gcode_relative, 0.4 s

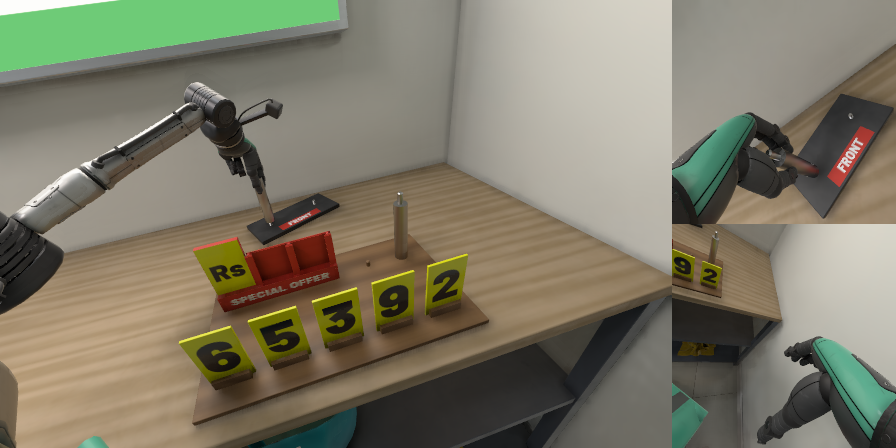R 247 -292 274, 0 0 -100, 99 17 0, 96, tips 15 -12 123, 21 106 124, 4 106 125, -13 107 122, -28 104 102. L 608 519 128, 1 -1 -100, -75 -67 0, 17, tips 16 -30 124, 23 -62 125, 6 -62 124, -10 -43 56, -22 -42 51. Base. Head 30 18. Camera 210 45 358, 70 48 -53, 48 -87 -15

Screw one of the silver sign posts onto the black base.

T2 G91 G1 X-0.4 Y-0.2 Z10.9 A0.0 B0.0 C0.0 S1.7
